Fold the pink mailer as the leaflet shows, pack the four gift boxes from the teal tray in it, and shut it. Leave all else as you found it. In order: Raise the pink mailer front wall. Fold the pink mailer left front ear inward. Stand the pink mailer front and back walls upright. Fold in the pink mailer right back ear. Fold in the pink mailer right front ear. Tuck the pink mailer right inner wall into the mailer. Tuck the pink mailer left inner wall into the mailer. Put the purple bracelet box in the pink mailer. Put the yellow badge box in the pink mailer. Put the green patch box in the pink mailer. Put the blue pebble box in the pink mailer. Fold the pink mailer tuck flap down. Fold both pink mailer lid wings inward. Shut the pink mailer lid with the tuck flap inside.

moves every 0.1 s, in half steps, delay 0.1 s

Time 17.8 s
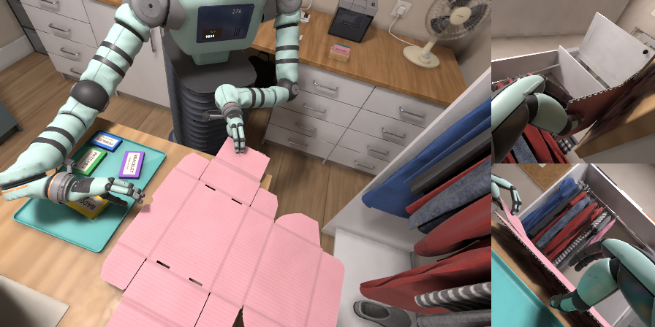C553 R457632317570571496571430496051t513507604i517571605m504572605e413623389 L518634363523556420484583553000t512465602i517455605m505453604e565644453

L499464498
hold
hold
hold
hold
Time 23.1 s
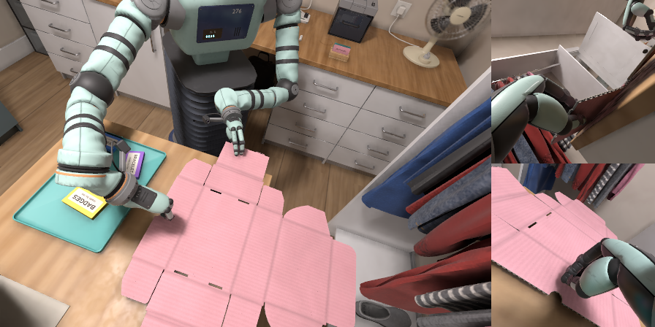C553 R478633313505598519594501466000t510539601i517537603m502541604e426606376 L519640365524555420484583553000t513467604i519457605m504454604e566646455

R519496496506502524500t504510496i499493497m501495498 L502514503
R512496498503502514500t503505498i499496498m501497498 L502510503t503476488i497517490m500508496
Rt503500500i500499500m500498500 Lt504473486i497520488m500510496
Rt502499500 Lt504472485i497522487m499511495
R499496503500500500500i501500500 L501498502500500500500m499511495
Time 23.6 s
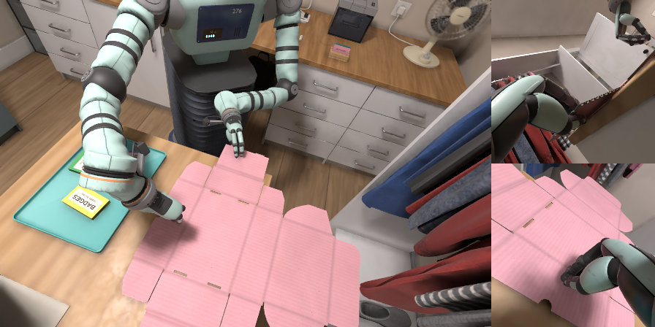C553 R481634312489597524592519465000t510538603i517540605m504543605e435600373 L519643365524554419485584552000t513466603i518456605m505453604e566646456

R502496503m500499499 Li499521488
Rt501500499i501500500 Lm501512494
hold
Rt501499500
hold
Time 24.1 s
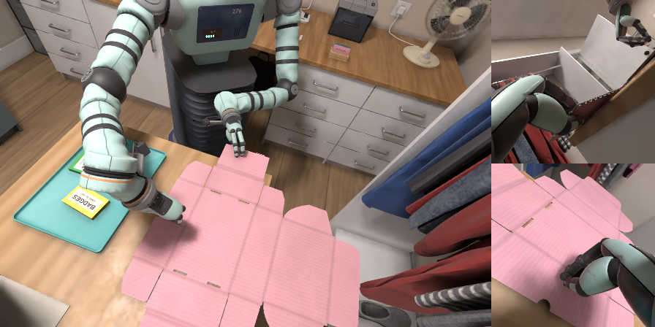C553 R481634311489597524592519465000t511537602i519540605m503542605e435600373 L519642365524553419485585551000t511466603i517456605m502452604e566646456

R494496506497498490500t501498500i500502500m500501500
R484492509492494477500t500497500i500505501m500502500
R478490510491492471500t500489501i501511502m499509501
R477492508492490470500t500490502i501511502m500506501
R477492508491490468500t501491501i500509500m500508500
